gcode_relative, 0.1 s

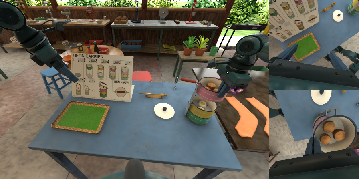R 481 -365 1057, 0 0 -100, 100 -6 0, 4. L 502 255 1152, 23 -31 -92, -77 -64 1, 109. Base. Head 0 40. Camera 115 0 1389, 77 0 -64, 0 -100 0

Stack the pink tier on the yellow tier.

T1 G91 G1 X0.5 Y-0.1 Z-2.0 A0.0 B0.1 C0.2 S0.0
